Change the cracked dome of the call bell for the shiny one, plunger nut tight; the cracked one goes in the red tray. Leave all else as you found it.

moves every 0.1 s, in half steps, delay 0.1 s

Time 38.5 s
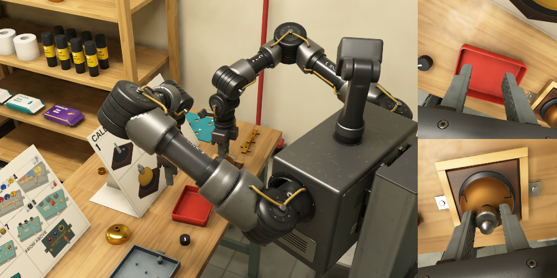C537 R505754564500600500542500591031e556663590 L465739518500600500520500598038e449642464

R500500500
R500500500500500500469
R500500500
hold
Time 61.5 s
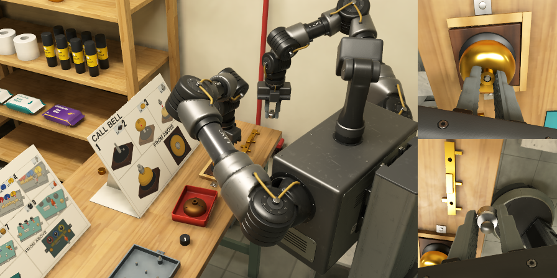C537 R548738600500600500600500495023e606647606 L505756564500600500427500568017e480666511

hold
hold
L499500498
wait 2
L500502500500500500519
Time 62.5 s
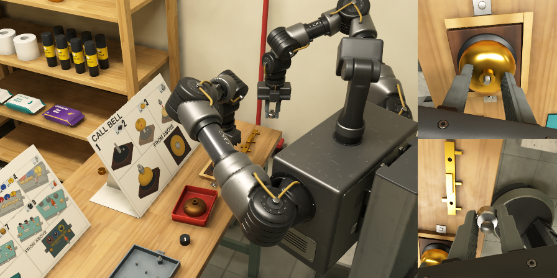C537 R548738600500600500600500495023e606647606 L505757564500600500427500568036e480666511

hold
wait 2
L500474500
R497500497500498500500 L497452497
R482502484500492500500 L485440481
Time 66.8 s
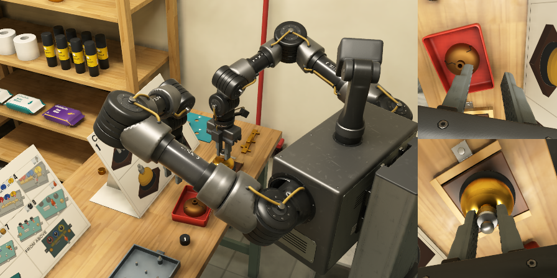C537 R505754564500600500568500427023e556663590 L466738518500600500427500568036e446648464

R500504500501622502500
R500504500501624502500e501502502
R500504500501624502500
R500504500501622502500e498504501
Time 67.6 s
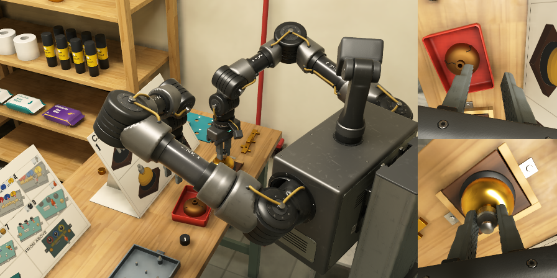C537 R505754564500600500414500449023e556663590 L466738518500600500427500568036e446648464

R500504500501622502500e497506500
R500504500500622500500e500500500
R500504500500622500500
R500504500501622502500e500502500
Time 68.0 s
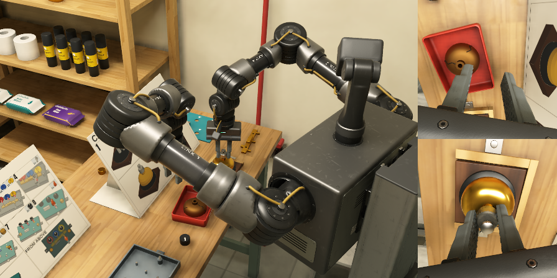C537 R505754564500600500404500528023e556663590 L466738518500600500427500568036e446648464

R500504500500624500500e500500500
R499504498500624500500e500500500
R500504500501622502500e499498498
R500504500501622502500
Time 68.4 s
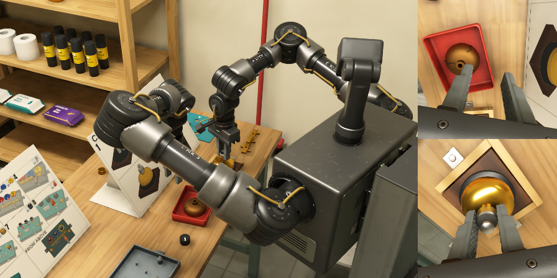C537 R505754564500600500457500590023e556663590 L466738518500600500427500568036e446648464

R500504500501618502500e499514506
R500504500500600500500
R500504500500574500510
R500504500501542502508
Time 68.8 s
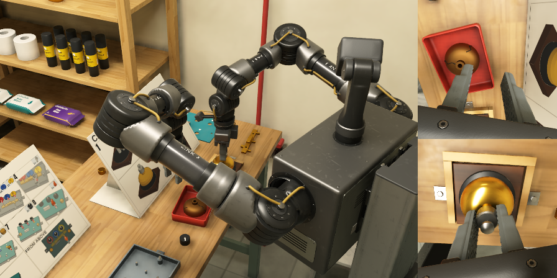C537 R505754564500600500528500596023e556666591 L466738518500600500427500568036e445647464

R500504500501518502500
hold
R500500500500494500500
R502498499500454500500e501484494
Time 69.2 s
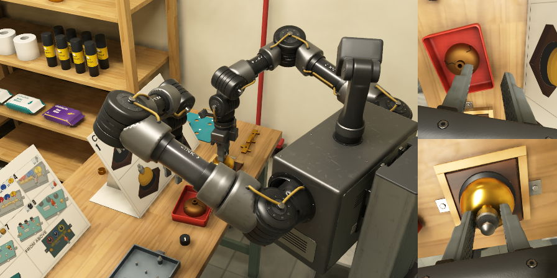C537 R505755564500600501540500591031e556666591 L466738518500600500427500568036e445647464

R502498499500414500500
R500498500500390500500
R500500500500386500500
R500500500500382500500e497474487
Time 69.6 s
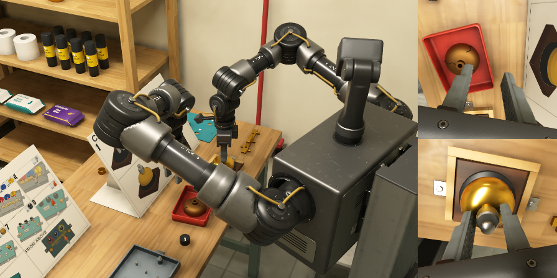C537 R505755564500600500494500600031e556663590 L466738518500600500427500568036e446648464

R500500500502382499500
R500498500502382499500
R502498499500384500500
R500500500500384500500e497478487
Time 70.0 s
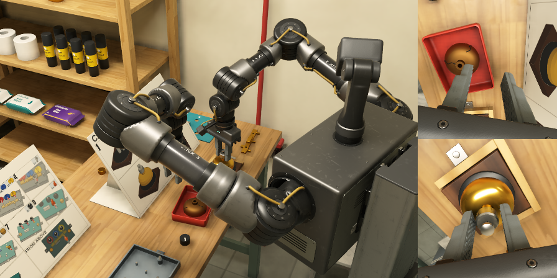C537 R505755564500600501417500556031e555658587 L466738518500600500427500568036e446648464

R500500500500384500500
R500500500500384500500
R500498500500384500500e496474483
R500498500502384499500
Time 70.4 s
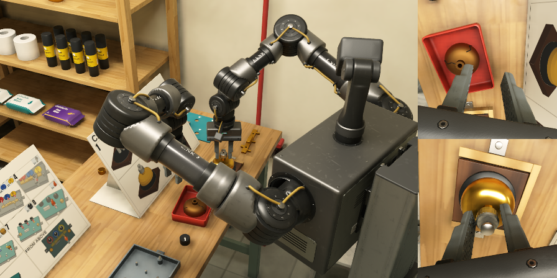C537 R505755564500600500402500480031e555653584 L466738518500600500427500568036e446647464

R500498500502384499500
R502500499500382500500
R501500502500382500500
R501500502500384500500e501494494
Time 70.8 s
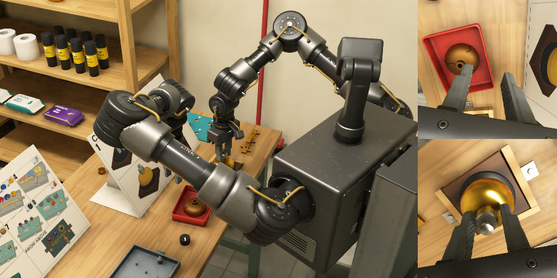C537 R505755564500600501439500421031e554650582 L466738518500600500427500568036e445647464

R500498500500384500500e501502502
R500498500500384500500e501506504
R500500500500384500500
R500500500500384500500e499500498
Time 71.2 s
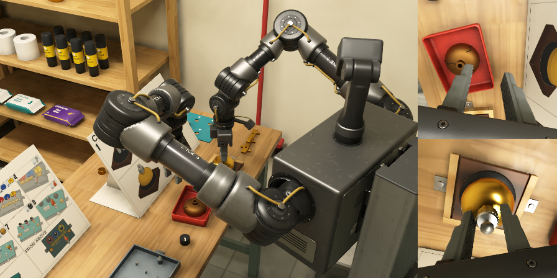C537 R505754564500600501524501403031e554649581 L466738518500600500427500568036e446647464

R500500500500384500500e499500498
R500500500500382500500e500506503
R500500500502384499500
R500500500502384499500e498502501
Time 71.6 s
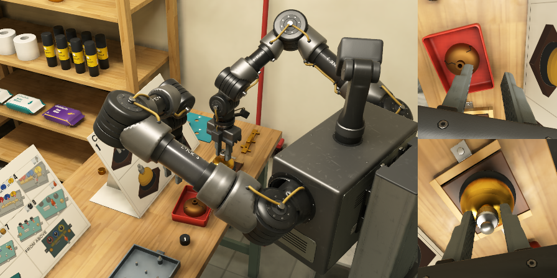C537 R505755564499600500586501449031e554649581 L466738518500600500427500568036e446648464

R502498499500390500500
R502500499499428498500
hold
hold
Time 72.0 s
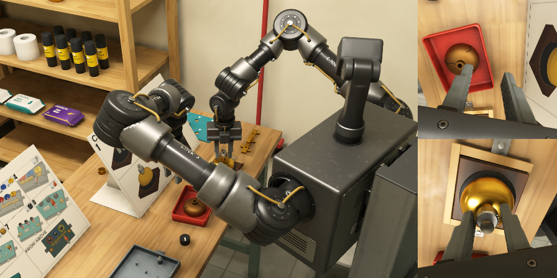C537 R505754564500600500600500507031e554648581 L466738518500600500427500568036e445647464

R500500500500500500469
hold
hold
R500498500
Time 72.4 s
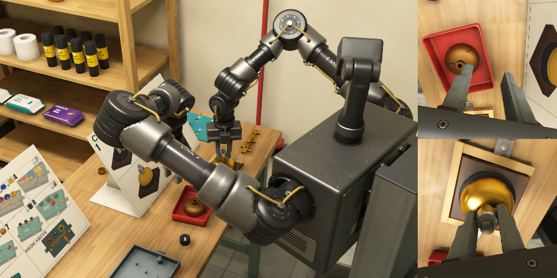C537 R505755564500600500600500509024e554648580 L466738518500600500427500568036e446647464

hold
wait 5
R500496500500546500500
R500498500500594500500
R500498500500620500500
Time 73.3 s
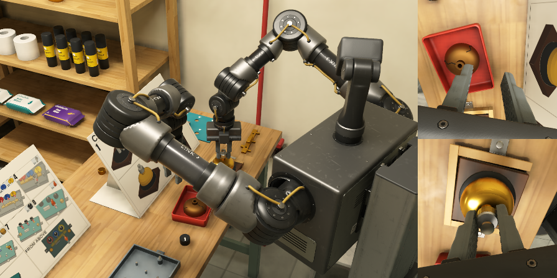C537 R505755564500600500599500490023e554649581 L466738518500600500427500568036e446647464

R500498500501620502500
R500498500501620502500
R499496498501622502500
R499498498501622502500
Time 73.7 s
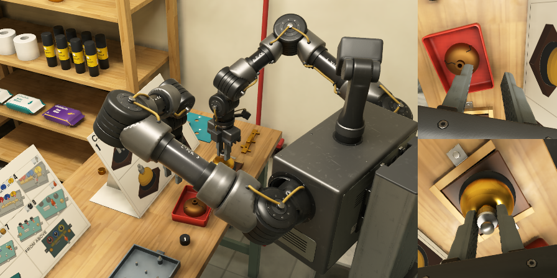C537 R505755564500600500560500420023e555654585 L466738518500600500427500568036e445647464

R500498500500622503500e505518512
R500498500500622503500
R502498499500620500500
R502498499500620500500
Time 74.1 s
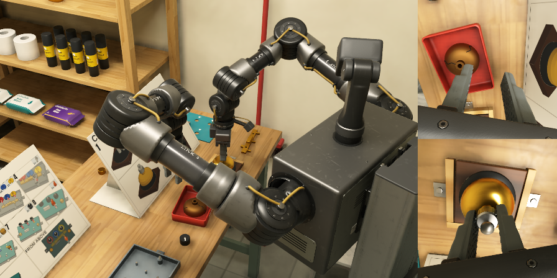C537 R505755564500600500470500404023e555660588 L466738518500600500427500568036e446648464

R500498500500622500500
R500498500501622502500e501514507
R499498498501620502500e499498498
R499498498501620502500
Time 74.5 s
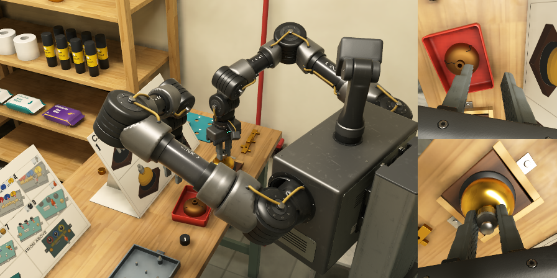C537 R505755564500600500409500458023e556663590 L466738518500600500427500568036e446647464

R499498498500620500500e500494497
R500498500500622500500e502494499
R502498499500622500500
R502496499500622500500e500500500
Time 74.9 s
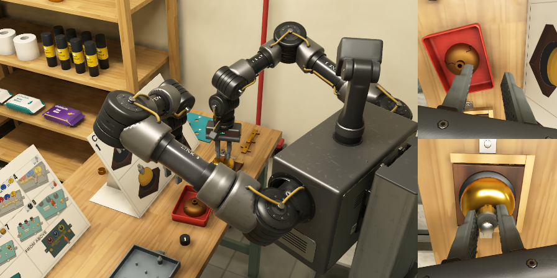C537 R505755564500600500404500529023e556663590 L466738518500600500427500568036e446648464

R500498500500622500500e499498498
R500498500500620500500e499492496
R500498500500622500500e503494500
R500498500500620500500
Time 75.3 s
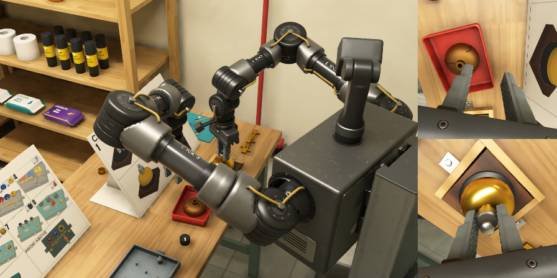C537 R505755564500600500467500594023e556663590 L466738518500600500427500568036e446648464

R500498500500618500500
R500496500500598500500e501508504
R500496500500574500510e499490496
R502498499501542502508
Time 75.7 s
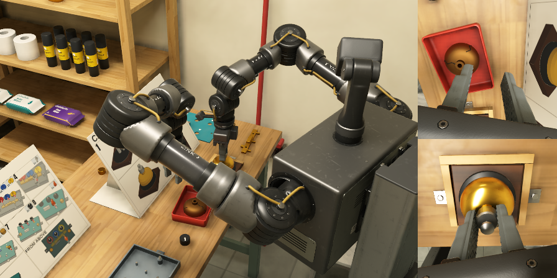C537 R505755564500600500534500594025e556664590 L466738518500600500427500568036e446647464

hold
R502500499500502500500
R500500500499492498500
R500500500500454500500e499484493
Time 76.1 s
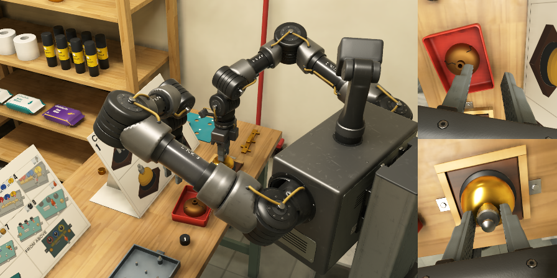C537 R505754564500600500540500592031e556663590 L466738518500600500427500568036e446648464

R500500500500414500500
R500498500500390500500
R500498500500384500500
R500500500500382500500e497476487
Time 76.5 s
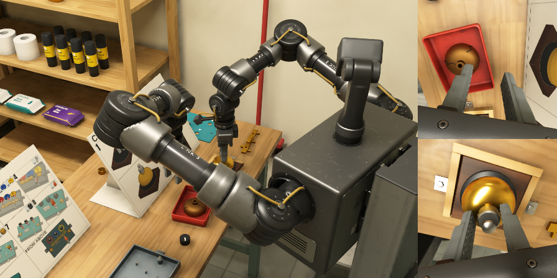C537 R505754564500600500474500596031e556660588 L466738518500600500427500568036e446648464

R500500500502384499500
R500500500502384499500
R502500499500384500500e499476486
R502500499500384500500
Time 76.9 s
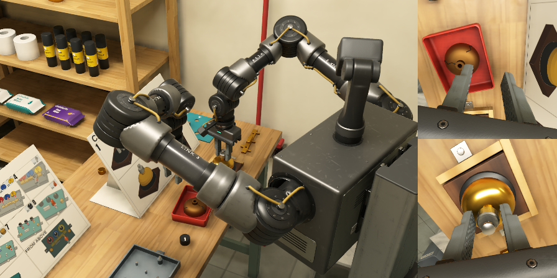C537 R505755564500600500417500556031e555656586 L466738518500600500427500568036e446647464

R501498502500384500500
R500498500500384500500
R500500500500384500500e496476483
R500500500500384500500
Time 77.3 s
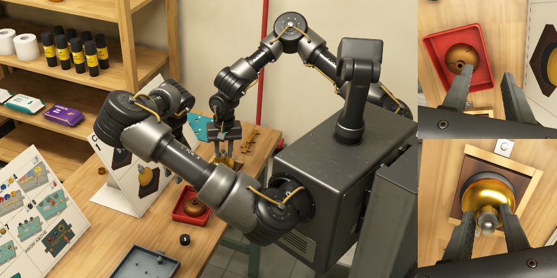C537 R505755564500600500404500471031e554651582 L466738518500600500427500568036e446647464

R500498500500382500500e499490493
R500500500500384500500
R501500502500384500500e501502502
R500500500500384500500
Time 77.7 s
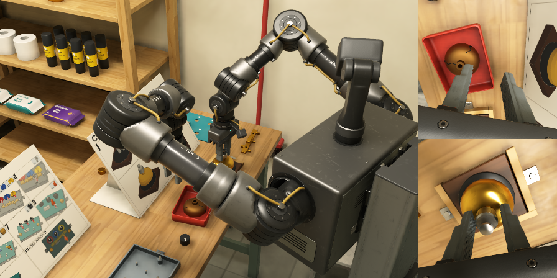C537 R505755564500600500447500415031e554649581 L466738518500600500427500568036e446648464

R502500499500384500500e501506504
R500498500500384500500
R500500500500384500500e500502503
R500500500500384500500e499500498
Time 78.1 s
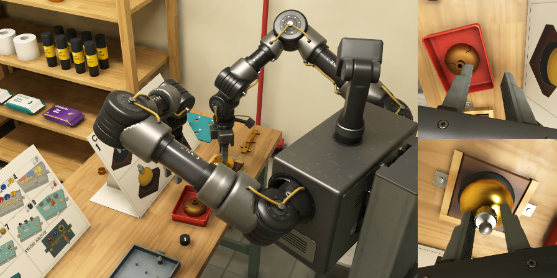C537 R505754564500600500524500403031e554649581 L466738518500600500427500568036e446648464

R502500499500384500500e500504503
R500500500500384500500e501502502
R500498500500384500500
R500500500500384500500e500500500
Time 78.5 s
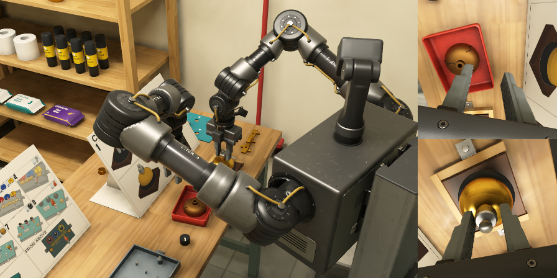C537 R505755564500600500586500450031e554649581 L466738518500600500427500568036e446647464

R500498500502392499500
R500500500500428500500
R500500500500470500500
hold
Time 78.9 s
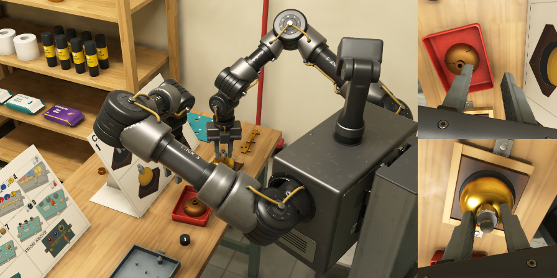C537 R505754564500600500600500509031e554648580 L466738518500600500427500568036e446647464

R502500499500500500469
hold
hold
hold
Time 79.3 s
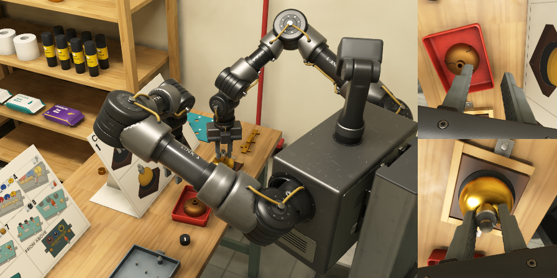C537 R505755564500600500600500509024e554648580 L466738518500600500427500568036e446648464

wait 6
R500500500
hold
hold
R500500500500546500500
R500500500500594500500
R500502500500620500500
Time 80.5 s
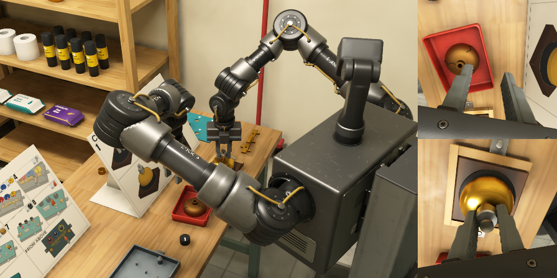C537 R505755564500600500598500479024e554650582 L466738518500600500427500568036e446648464

R500502500500620500500
R500500500500620500500
R502500499500620500500
R502500499500622500500
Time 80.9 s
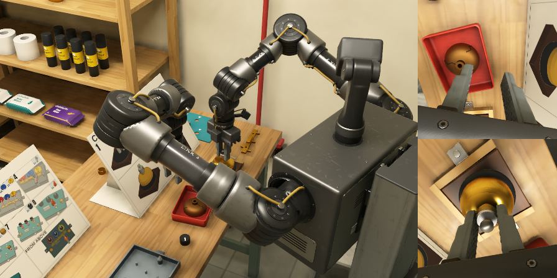C537 R505755564500600500551500414024e555655586 L466738518500600500427500568036e446648464

R502500499500622500500e503522513
R502500499500622500500
R502500499501622502500
R502500499501622502500
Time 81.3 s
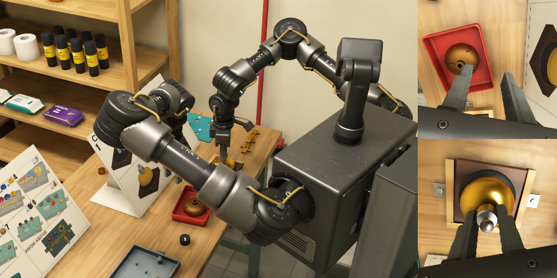C537 R505755564500600500481500402024e555659588 L466738518500600500427500568036e446648464

R500502500500622500500e500520510
R499502498500620500500
R499502498500620500500e498506501
R499502498498622501500e500502500
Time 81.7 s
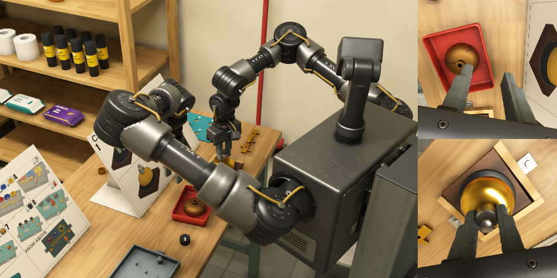C537 R505755564500600500409500458024e556663590 L466738518500600500427500568036e445647464

R497502497501622502500
R497500497501622502500e499500498
R497500497498620501500
R499500498498622501500e503494500
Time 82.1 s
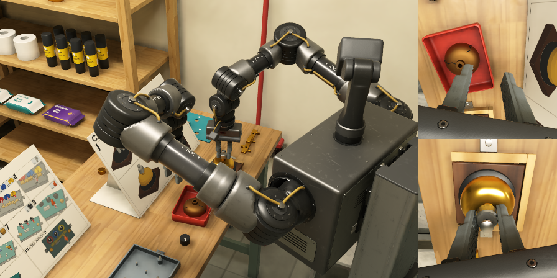C537 R505755564500600501404500529024e556664590 L466738518500600500427500568036e446648464

R499500498500622503500e499498498
R499500498501620502500e499498498
R497500500501622502500e497498497
R497500500501622502500e500500500
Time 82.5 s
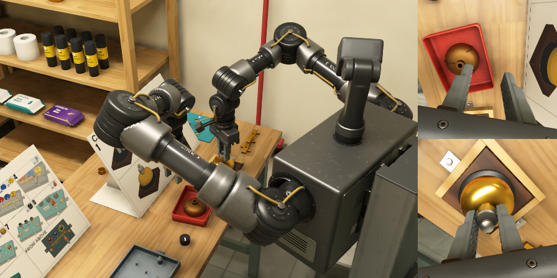C537 R505755564500600500457500590024e556663590 L466738518500600500427500568036e446647464

R498502501501618502500
R498500501501598502500
R498500501500572500510
R498500501500540500507
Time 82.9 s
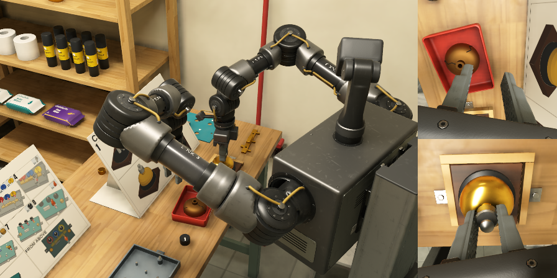C537 R505755564500600500534500594026e556666591 L466738518500600500427500568036e446647464

hold
hold
R502500499500492500500
R503500500500456500500e502484496
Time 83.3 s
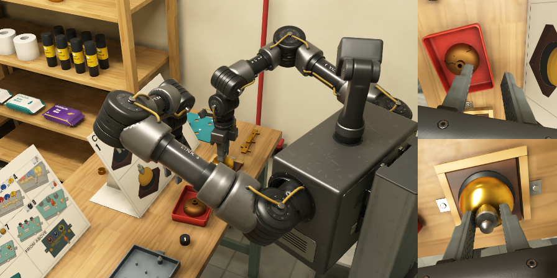C537 R505755564500600500539500592031e556667591 L466738518500600500427500568036e446647464

R501500502500414500500
R500500500500390500500
R500500497500384500500
R500500500500384500500e498474488
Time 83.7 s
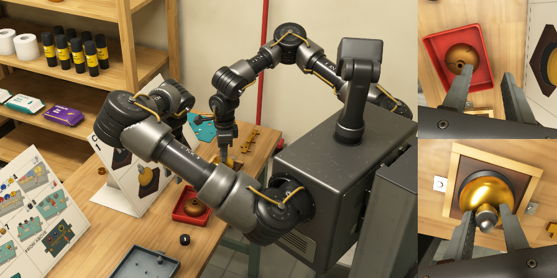C537 R505755564500600500473500596031e556663590 L466738518500600500427500568036e446648464

R500498500500384500500
R500498500500384500500
R500500500500384500500
R501500502500382500500e500474487
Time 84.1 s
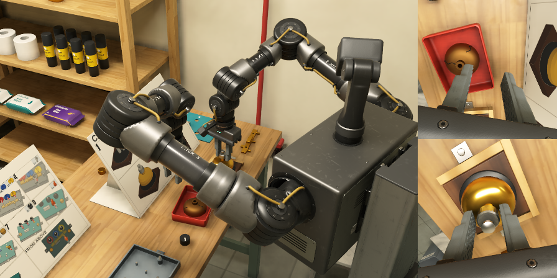C537 R505755564500600500412500548031e555658587 L466738518500600500427500568036e446647464

R500500500500384500500
R502498499500384500500
R500500497500384500500
R500500500500382500500e496474483
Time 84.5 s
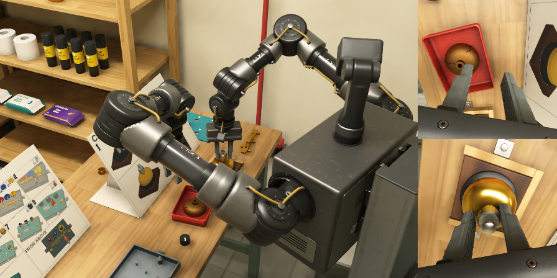C537 R505755564500600500404500471031e555654585 L466738518500600500427500568036e446648464

R500500500500382500500
R500498500500384500500
R500500500500384500500e499492493
R501498502500384500500
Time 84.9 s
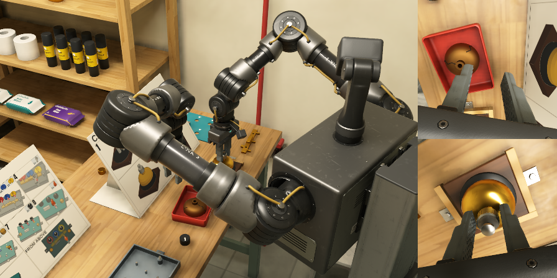C537 R505755564500600500455500411031e554650581 L466738518500600500427500568036e446647464

R500500500500384500500e500500500
R500500500500384500500
R500500500500384500500e500500500
R500500500500384500500e501502502
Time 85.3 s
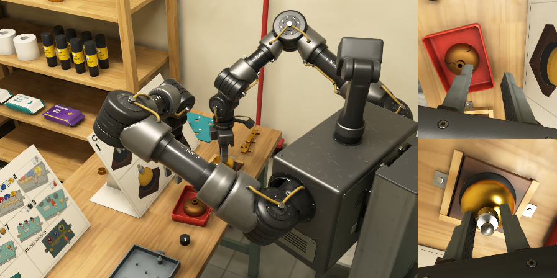C537 R505755564500600500524500403031e554649581 L466738518500600500427500568036e446647464

R500500500500384500500
R501500502500384500500e503500503
R500498500500382500500
R502500499500382500500e501506504
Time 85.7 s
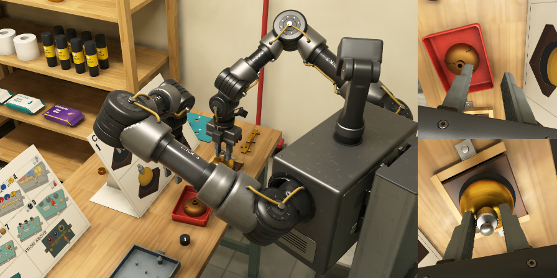C537 R505755564500600500591500458031e554649581 L466738518500600500427500568036e446647464

R500500500500392500500
R500500500500428500500
hold
hold
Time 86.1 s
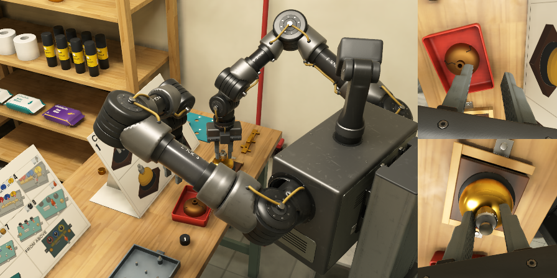C537 R505755564500600500600500509031e554649580 L466738518500600500427500568036e446648464

R502500499500500500469
hold
R500500500
hold
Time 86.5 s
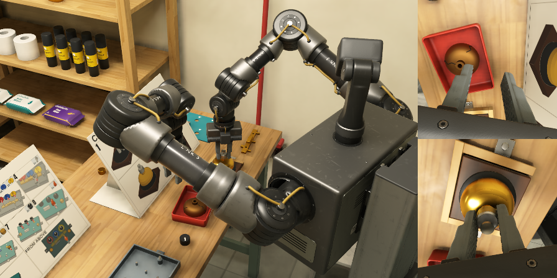C537 R505755564499600500600500509024e554648580 L466738518500600500427500568036e446648464

hold
hold
R500500500500546500500
R500500500500594500500
R500500500500618500500
